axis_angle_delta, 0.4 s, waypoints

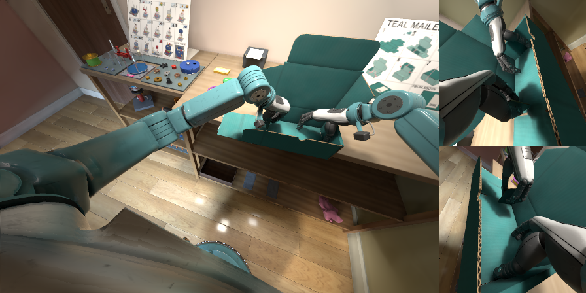R 645 -137 816, 0 1 -100, 53 85 1, 81, tips 18 -1 124, 21 94 125, 5 95 125. L 633 16 839, 26 9 -96, -60 80 -9, 11, tips 13 -30 124, 19 -56 125, 5 -56 124. Base. Camera 185 31 1230, 54 23 -81, 40 -92 0

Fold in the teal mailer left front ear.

right position: 0.0 -0.7 -1.5; rotation: -0.43 0.88 0.18 0.3; gripper: 8.0; thumb: -0.8 0.0 -0.1; index: 0.0 0.0 0.0; middle: -0.2 -0.2 0.2
left position: -0.6 1.5 4.3; rotation: -0.98 0.12 0.15 9.7; gripper: 6.0; thumb: 0.1 2.1 0.0; index: 0.2 -2.8 0.0; middle: 0.0 -2.7 0.2
base: 0.0 0.0 0.0
